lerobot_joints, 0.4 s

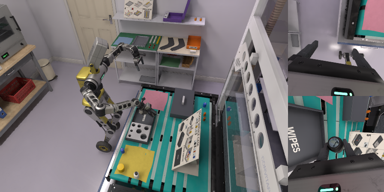R joints 101 46 -109 88 -113 44 -49, 639 -231 101, 69 11 -72, 69 21 69, 43. L joints 98 74 -75 118 -88 98 34, 405 320 181, 26 0 -97, -16 -99 -5, 110. Torso joints 412. Base. Camera 826 -1231 1370, -18 68 -71, 98 21 -4
{"right_j1.pos": 100.9, "right_j2.pos": 45.9, "right_j3.pos": -108.6, "right_j4.pos": 88.4, "right_j5.pos": -113.1, "right_j6.pos": 44.4, "right_j7.pos": -49.0, "right_grip.pos": 40, "left_j1.pos": 98.2, "left_j2.pos": 73.8, "left_j3.pos": -75.1, "left_j4.pos": 117.9, "left_j5.pos": -88.0, "left_j6.pos": 98.3, "left_j7.pos": 34.0, "left_grip.pos": 100, "t1.pos": 411.8, "forward.pos": 0.0, "left.pos": 0.0, "turn_left.pos": 0.0}

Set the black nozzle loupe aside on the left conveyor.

{"right_j1.pos": 98.1, "right_j2.pos": 46.2, "right_j3.pos": -105.6, "right_j4.pos": 80.1, "right_j5.pos": -105.3, "right_j6.pos": 40.2, "right_j7.pos": -33.0, "right_grip.pos": 32, "left_j1.pos": 98.5, "left_j2.pos": 73.7, "left_j3.pos": -75.0, "left_j4.pos": 117.7, "left_j5.pos": -87.8, "left_j6.pos": 98.8, "left_j7.pos": 34.1, "left_grip.pos": 100, "t1.pos": 409.4, "forward.pos": -0.2, "left.pos": 0.0, "turn_left.pos": 0.0}
